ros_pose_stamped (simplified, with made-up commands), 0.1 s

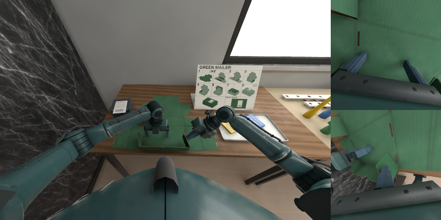R 404 -119 75, -2 58 -81, -4 -81 -58, 0. L 456 46 15, 0 0 -100, -4 -100 0, 100. Base. Head 0 45. Camera 108 0 565, 71 0 -71, 0 -100 0
right_pose: {position: {x: 0.4038, y: -0.1192, z: 0.0749}, orientation: {x: -0.952, y: 0.017, z: 0.014, w: 0.304}}
right_gripper: {position: 0.0000}
left_pose: {position: {x: 0.4557, y: 0.0464, z: 0.0148}, orientation: {x: 1.000, y: -0.020, z: 0.002, w: 0.000}}
left_gripper: {position: 0.1004}
base: {forward: 0.0000, left: 0.0000, turn_left: 0.000}
head: {pan: 0.000, tilt: 0.787}

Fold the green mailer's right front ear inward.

right_pose: {position: {x: 0.3984, y: -0.0968, z: 0.0707}, orientation: {x: -0.952, y: 0.027, z: 0.046, w: 0.302}}
left_pose: {position: {x: 0.4547, y: 0.0465, z: 0.0021}, orientation: {x: 1.000, y: -0.020, z: 0.000, w: 0.003}}
base: {forward: -0.0002, left: 0.0000, turn_left: 0.000}
head: {pan: 0.001, tilt: 0.786}
